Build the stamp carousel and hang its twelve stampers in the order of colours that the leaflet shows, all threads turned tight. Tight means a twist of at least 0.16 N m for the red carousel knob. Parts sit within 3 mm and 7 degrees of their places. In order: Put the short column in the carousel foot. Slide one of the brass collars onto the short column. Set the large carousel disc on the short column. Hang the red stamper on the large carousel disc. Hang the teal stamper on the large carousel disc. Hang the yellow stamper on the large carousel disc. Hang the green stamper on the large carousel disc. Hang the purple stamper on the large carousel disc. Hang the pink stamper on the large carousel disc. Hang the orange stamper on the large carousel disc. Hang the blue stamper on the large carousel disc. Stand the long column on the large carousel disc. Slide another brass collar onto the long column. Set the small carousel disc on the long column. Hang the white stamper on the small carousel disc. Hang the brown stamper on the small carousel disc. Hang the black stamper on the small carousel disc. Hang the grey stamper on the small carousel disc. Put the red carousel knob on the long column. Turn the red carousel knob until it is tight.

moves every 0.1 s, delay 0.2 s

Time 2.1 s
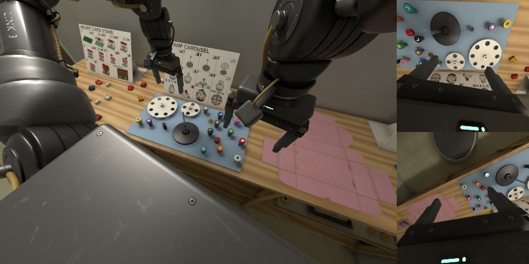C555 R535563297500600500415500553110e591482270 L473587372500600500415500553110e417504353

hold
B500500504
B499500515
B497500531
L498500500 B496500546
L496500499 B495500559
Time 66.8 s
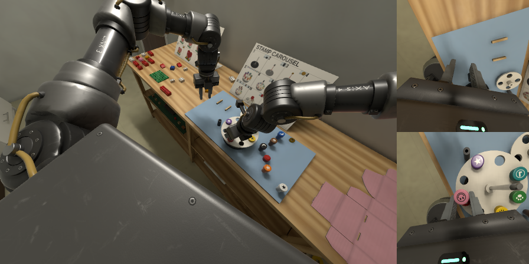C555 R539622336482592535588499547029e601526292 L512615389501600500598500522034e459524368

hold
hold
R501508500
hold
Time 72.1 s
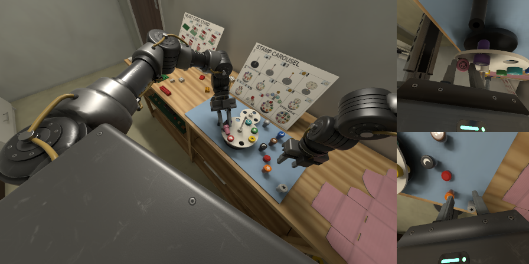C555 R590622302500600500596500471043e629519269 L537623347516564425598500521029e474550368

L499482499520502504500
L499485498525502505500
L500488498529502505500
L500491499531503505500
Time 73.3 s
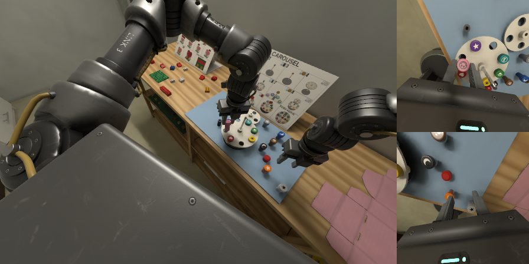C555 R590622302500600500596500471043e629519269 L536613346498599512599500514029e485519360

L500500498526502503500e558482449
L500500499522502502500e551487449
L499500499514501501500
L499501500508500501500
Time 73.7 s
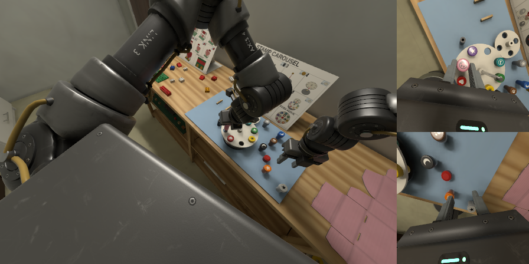C555 R590622302500600500596500471043e629519269 L536613346495588547599500510029e507509344

hold
hold
hold
hold
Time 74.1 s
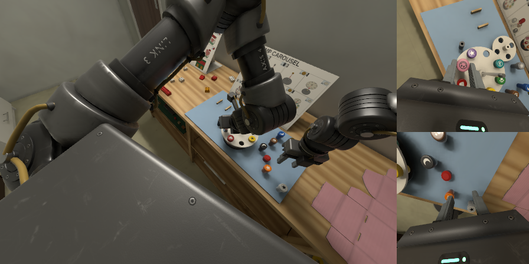C555 R590621302500600500596500471043e629519269 L536613346494582556600500510029e517508334

hold
hold
L500507501
L500514501
L500517500
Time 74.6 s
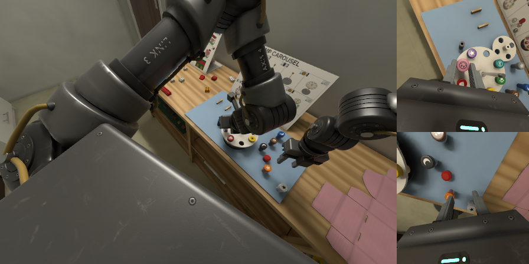C555 R590621302500600500596500471043e629519269 L536613346494583556600500510029e517508334

L501516500
L500517501
L500519502e506515501
L500517502
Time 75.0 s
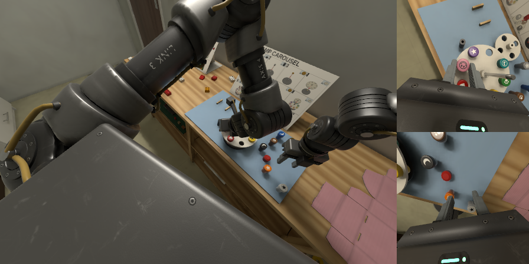C555 R590621302500600500596500471043e629519269 L536619346494583556599500510029e519513335

L500511501500501500510
L500505500500501500508
hold
hold
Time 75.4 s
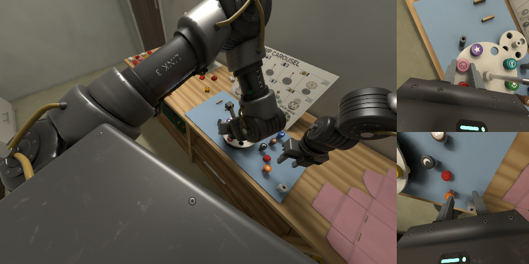C555 R590621302500600500596500471043e629519269 L536625346494583556600500510029e521518335

hold
hold
L499489496499499500500
R498501500500501500500 L496479496496499499500
R487505499500504500500 L488478512491498499500
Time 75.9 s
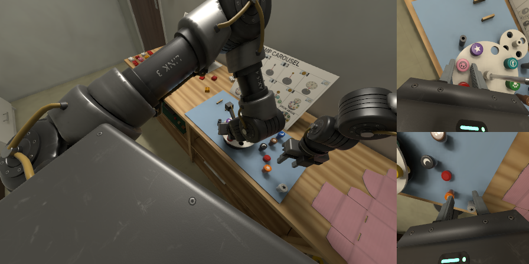C555 R590621302500600500596500471043e629519269 L536625347495583556600500509037e521519336

R475509498500507500500 L478486533485497498500
R467513499499509500500 L472493549481496498500e415497563
R468513500499509500500 L471495554480496497500e409506558
R478510499500507500500 L473496552481496497500e414517547
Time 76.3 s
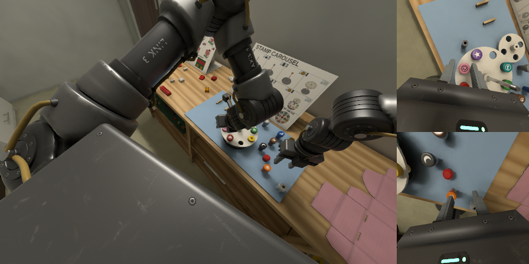C555 R585623302500600500594500467043e627521273 L532619351494588548599500512037e508511345

L474495551481496497497e424517533
L474494550482496497500
L475494549482496497500e451513514
L478495542485496497500e465515510
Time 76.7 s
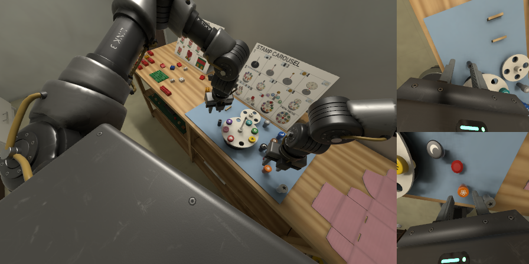C555 R577627301500600500591500458043e622524277 L522617370496597523599500517037e476516362

L482496533488497497500e478514507
L491498519
L497499507498500500500
hold
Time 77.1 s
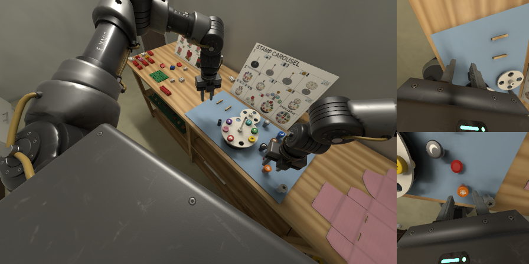C555 R577627301500600500591500458043e623524277 L513615386500600502598500522034e461521366

L501500499500500500500
hold
hold
R500500500
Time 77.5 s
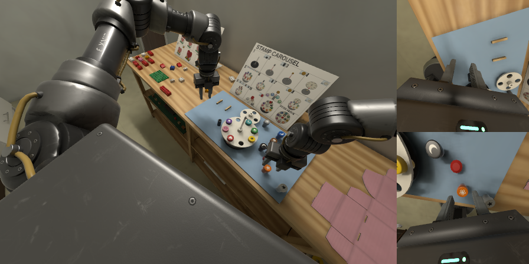C555 R577627301500600500591500458043e622524278 L512615388500600500598500522034e460521367

R500504500
R500511500
R500517500
R500519500
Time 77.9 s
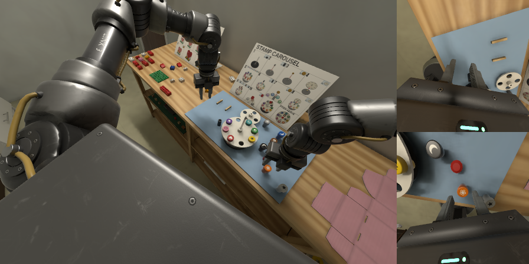C555 R577628302500600500591500458043e622524278 L513615388500600500597500522034e460522367

R500516500
R500510500
R500505500
hold
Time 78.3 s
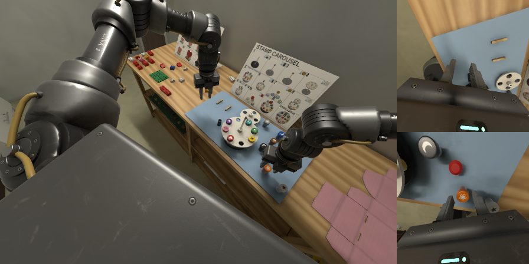C555 R577634301500600500591500458043e622530279 L513615388500600500597500522034e460522367

hold
hold
R500500499500500500482
hold
hold
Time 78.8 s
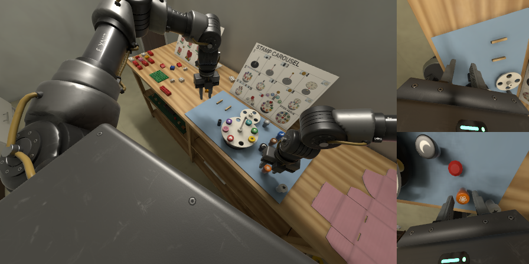C555 R577635302500600500591500458043e622531279 L513615388500600500597500522034e460522367

R500500500
hold
R500500500500500500495
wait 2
R494492506
R487484513
R479474523 L499500500
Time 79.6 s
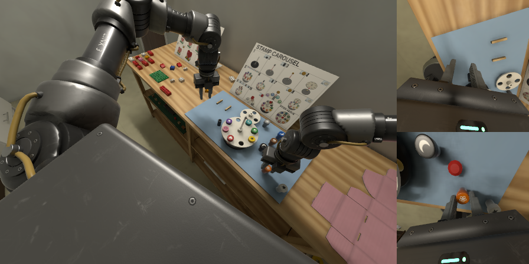C555 R577635301500600500591500458029e622531279 L513615388500600500597500522034e460522367

R473468528
R471464532e469473514
R469464533e466475514
R469468534e464479514
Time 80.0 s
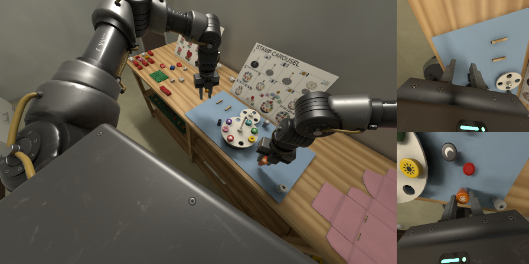C555 R572629307500600500591500458029e616525283 L512615388500600500597500522034e460522367

R467474534e462486515
R471486531e467494514
R476497525e472502513
R486504514
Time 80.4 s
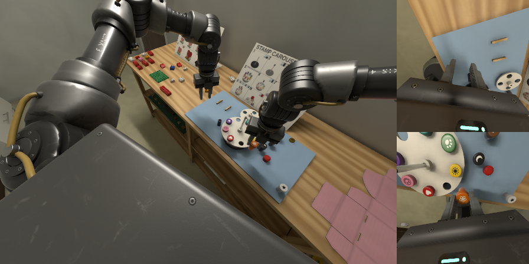C555 R559615321500600500591500458029e602517288 L512615388500600500597500522034e460522367

R495503506
hold
hold
hold
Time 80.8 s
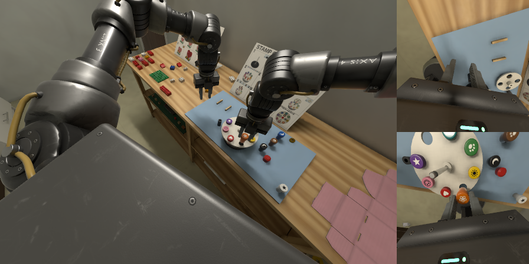C555 R552614328500600500591500458029e594518292 L512615388500600500597500522034e460522367

hold
R500508500
R501515500
R501518500
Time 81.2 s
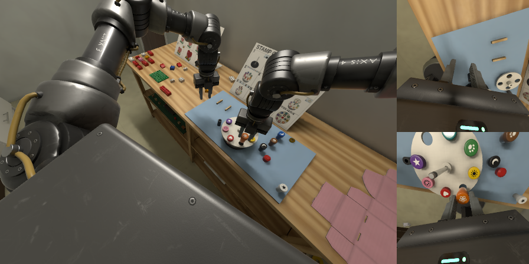C555 R552614328500600500591500458029e594518292 L512615388500600500597500522034e460522367

R500516500
R499518500
R499519499
R499517499
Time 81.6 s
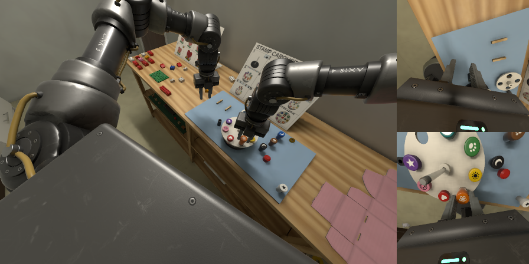C555 R552620328500600500591500458029e594522293 L512615388500600500597500522034e460522367

R500511500500500500510
R500505500500500500508
R500501500
hold
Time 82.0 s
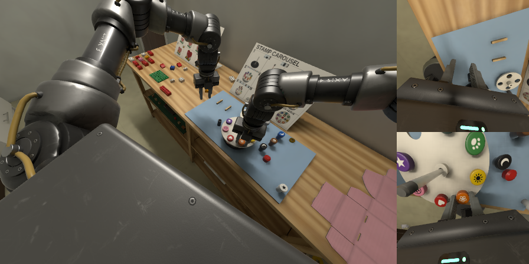C555 R552626328500600500591500458029e594527294 L512615388500600500597500522034e460522367

hold
hold
R501489500
R504479501
R517474505502498500500
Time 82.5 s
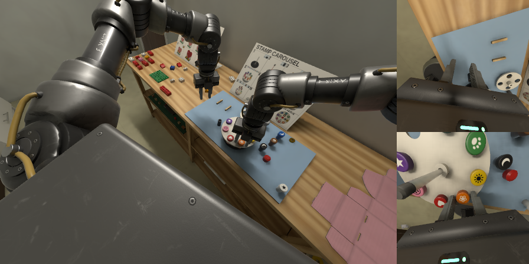C555 R552627328500600500591500458037e594527294 L512615388500600500597500522034e460522367

R532479509503497499503
R545491513504497498500
R552503515505497498504e523496488
R554510516505496498500e525502488
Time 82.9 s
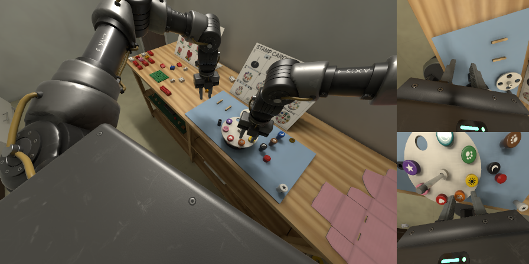C555 R558619330501600502592500460037e598521291 L513615388500600500597500522034e460522367

R554511516505496498505
R553511515505496498500
R555511516506497498500
R554511516506497498500
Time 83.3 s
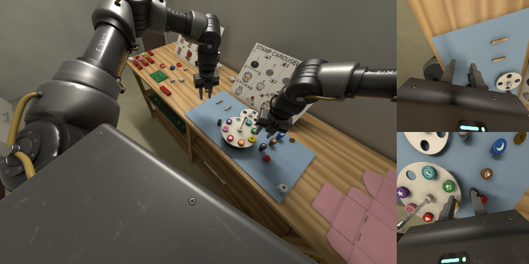C555 R577621336503600508594500465042e607521287 L512615388500600500597500522034e460522367

R552511515506497498500
R543509513505497498500
R533506510504498498503
R519504506
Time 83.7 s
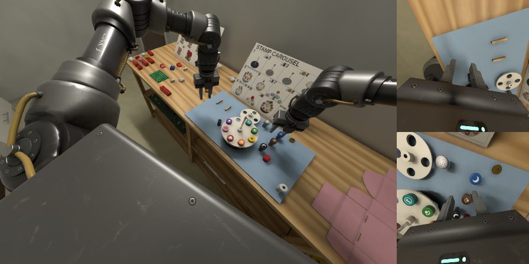C555 R598625342505599515595500469042e616525283 L512615388500600500597500522034e459522367

R508502502
hold
hold
R499500500
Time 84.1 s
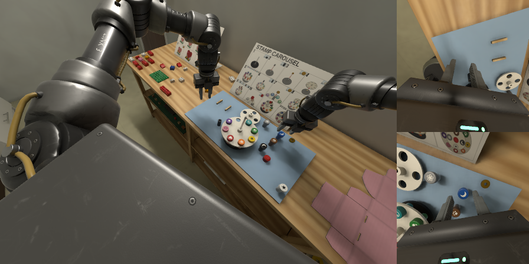C555 R607627345506598519596500470045e619528281 L512615388500600500597500522034e460522367

hold
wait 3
R500506499500499500500
R500513499
R500518499e504519501
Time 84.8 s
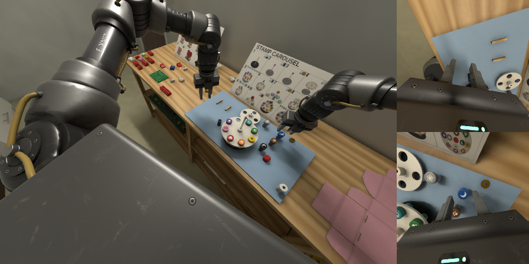C555 R607627345506598519596500470045e619528281 L512615388500600500597500522034e460522367

R500518500
R500513500
R500507500
hold
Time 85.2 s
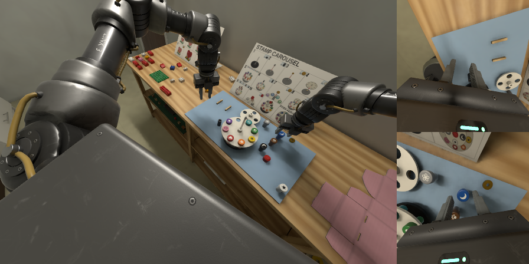C555 R607633345506598519596500471045e620533281 L512615388500600500597500522034e460522367

R500501500
hold
R500501500500500500481
hold
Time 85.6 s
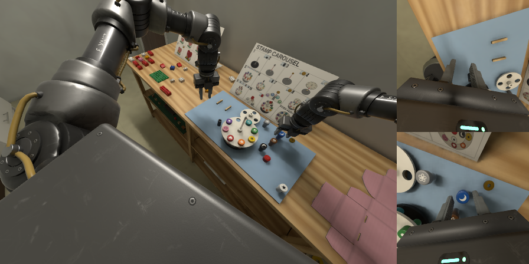C555 R607635345506598519596500471045e620535282 L512615388500600500597500522034e460522367

hold
hold
hold
hold
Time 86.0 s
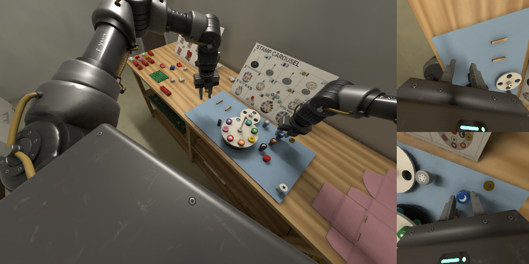C555 R607635345506598519596500471030e620535282 L512615388500600500597500522034e460522367

R500499500500500500495
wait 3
R498488500
R493475502500497500500
R478466508500491500500
R462467513500485500500
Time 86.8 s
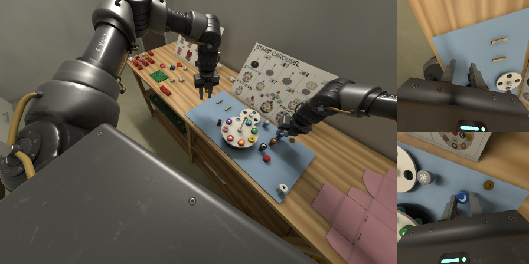C555 R606633345506598519596500471029e620534282 L512615388500600500597500522034e459522367

R451471516500481500500
R448473518500479500500
R448475517500479500500
R448474517500479501500e465482514
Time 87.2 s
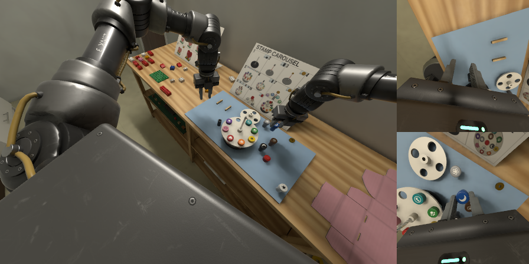C555 R592621350502598520600500491029e614526284 L512615388500600500597500522034e460522367

R448475517500479501500e463483513
R449477517500479500500
R452487516500479500500
R456498514500480500500
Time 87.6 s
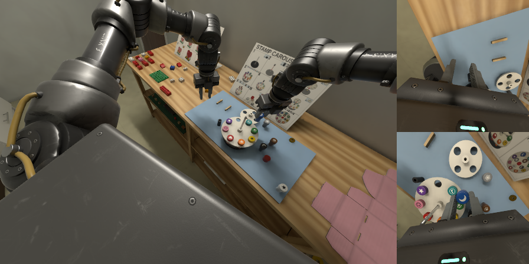C555 R572611356496598519598500519029e601519290 L512615388500600500597500522034e460521367

R466511511500482501500
R476517508501486501500
R488514504
R496507501501497500500
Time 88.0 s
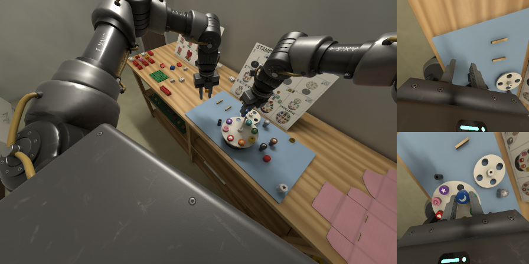C555 R557611361491598517590500543029e588519294 L512615388500600500597500522034e460521367

hold
hold
R500500500
hold
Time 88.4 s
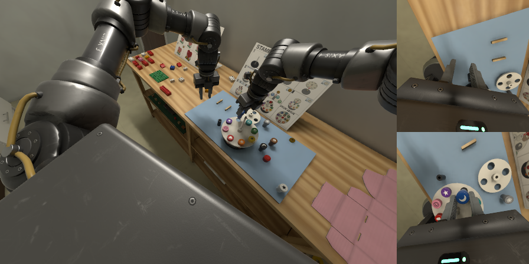C555 R554614362490598518588500547029e586522296 L512615388500600500597500522034e460521367

hold
R500508500
R500515500
R500518500
R500515500
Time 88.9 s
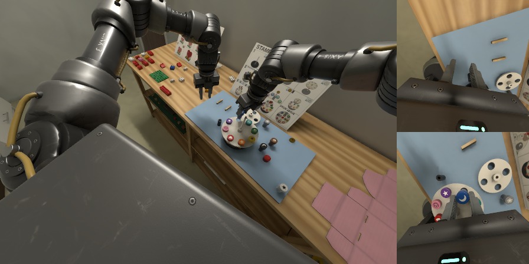C555 R554615362490598518588500547029e586522296 L512615388500600500597500522034e460521367

R500517499e501517504
R500519499e501519504
R501517499e501515503
R501511500500500500510e500510502
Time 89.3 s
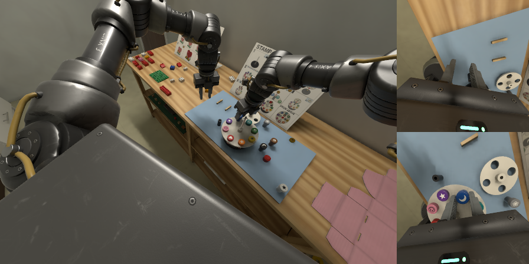C555 R554622362490598518588500547029e586527297 L512615388500600500597500522034e460521367

R500505500500500500508
hold
hold
hold
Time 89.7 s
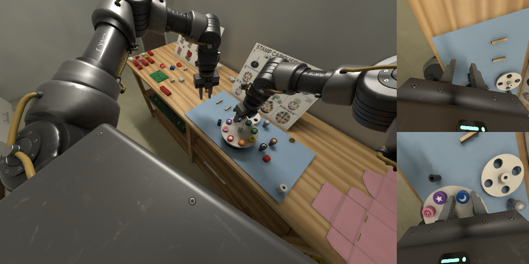C555 R554626362490598517588500547039e586532298 L512615388500600500597500522034e460522367

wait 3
R502489497 L507503492500499500500
R506478495499501500500 L514507483500497500500
R521473490499503499500 L523513472500495500500
R535478486497506499500 L529517466500494500500
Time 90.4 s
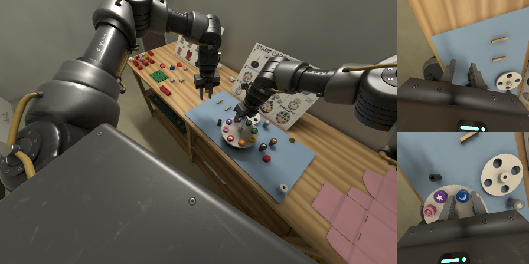C555 R555624361490598517588500547037e587531297 L514616387500600500597500523034e460522367

R549490483496508498500 L533520461500494500500
R555502484495509499500 L534520461500494500500
R557509484495509498500 L528517467500495500500
R556510484496509498503 L521513475500496500500
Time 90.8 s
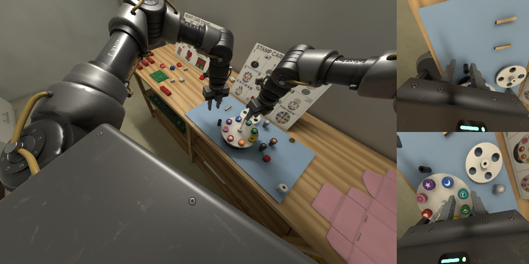C555 R569618356494599515592500540037e595524294 L525623374500600500595500530034e468526367

R555509484496509498500 L512507486
R555509484495509499500
R556509484495510499500 L500501500
R556510484495510499500
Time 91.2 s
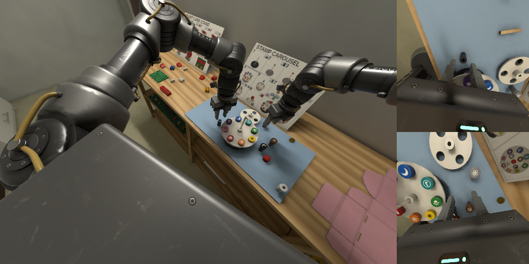C555 R590621351497599510596500529040e606526289 L532627366500600500594500535034e477531366

R555510484495509499500
R554509485496509499500e517516492
R546507486496508499500e515518493
R535506489497506499500
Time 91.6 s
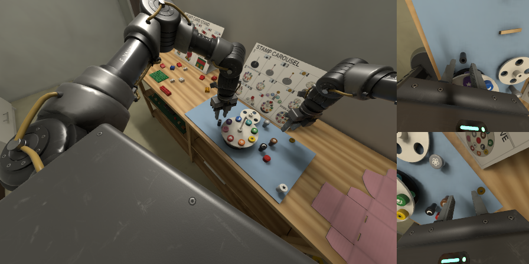C555 R611625345499600503599501517040e614529285 L532627366500600500594500535034e477531366

R520504494498503499500
hold
hold
hold
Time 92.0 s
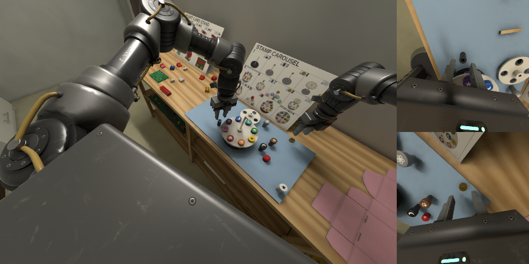C555 R623627341499600500600501510040e618534283 L532627366500600500594500535034e477531366

R500500500
hold
hold
L500510499e502503500
L500519499
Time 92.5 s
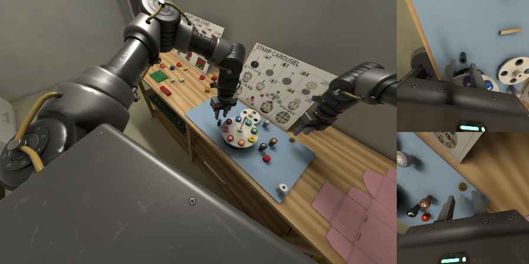C555 R623627341500600500600500510040e618534283 L532627366500600500594500535034e477531366

L500526499
L501525500
L500518500
L500510500
